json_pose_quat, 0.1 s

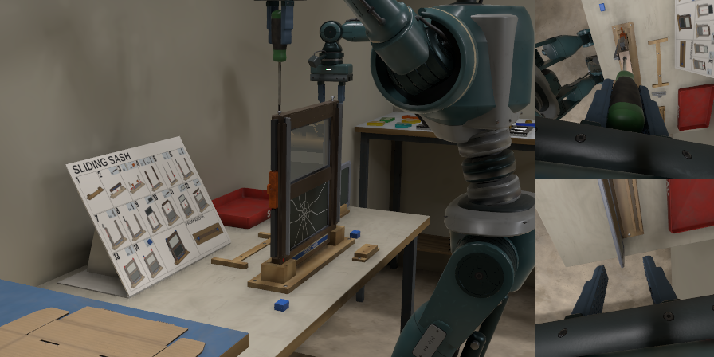R 489 -440 315, -1 -1 -100, 100 3 -1, 44. L 365 136 520, 0 0 -100, 92 -39 0, 29. Base. Camera -308 1478 558, 45 -87 -21, -89 -46 0
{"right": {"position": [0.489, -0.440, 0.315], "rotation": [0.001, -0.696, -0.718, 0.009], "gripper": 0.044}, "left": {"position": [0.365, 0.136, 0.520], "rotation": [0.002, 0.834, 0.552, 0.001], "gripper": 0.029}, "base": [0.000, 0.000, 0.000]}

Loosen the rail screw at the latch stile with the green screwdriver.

{"right": {"position": [0.490, -0.440, 0.314]}, "left": {"position": [0.366, 0.136, 0.526], "rotation": [-0.002, 0.843, 0.538, 0.001], "gripper": 0.000}}
